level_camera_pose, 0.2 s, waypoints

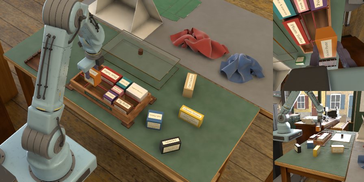R -145 1075 1020, 0 100 0, -61 0 -79, 41. Base. Camera 1219, 2 76 64, 100 -3 0
R464769505500600500439500421041 B500500500

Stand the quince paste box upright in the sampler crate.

R464769505500600500439500421032 B501540500
